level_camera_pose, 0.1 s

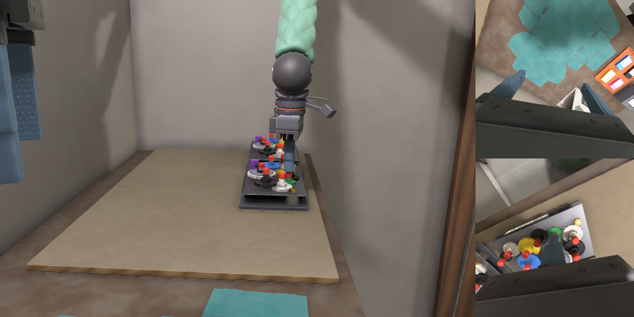R 116 264 908, 0 100 0, -25 0 -97, 0. L -150 61 275, 0 100 0, 34 0 -94, 110. Base. Camera 1153, 0 26 97, 100 0 0
R529566477500600500475500403000 L462515319500600500534500406110 B500500500

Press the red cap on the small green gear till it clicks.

R527562474500600500475500403000
